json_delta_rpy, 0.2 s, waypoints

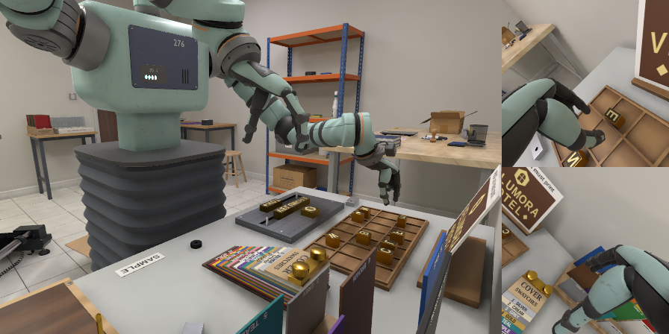R 468 -86 250, 0 0 -100, 100 0 0, 81, tips 13 -10 103, 18 89 104, 3 90 105. L 543 300 73, 21 -6 -98, -22 -98 1, 17, tips 13 -18 104, 13 -61 105, 5 -36 62. Base. Camera 713 -421 303, -64 74 -22, 76 65 0

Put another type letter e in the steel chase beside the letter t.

{"right": {"position": {"x": -0.3, "y": 0.0, "z": 0.0}}, "left": {"position": {"x": 17.4, "y": 4.3, "z": 0.0}, "rotation": {"roll": 0.6, "pitch": -0.7, "yaw": 17.5}, "thumb": {"thumb_x": 0.1, "thumb_y": -0.6, "thumb_z": 0.0}, "index": {"index_x": 0.0, "index_y": 0.7, "index_z": 0.0}, "middle": {"middle_x": 0.5, "middle_y": -0.1, "middle_z": -0.3}}, "base": {"forward": 0.9, "left": 0.2, "turn_left": 0.0}}
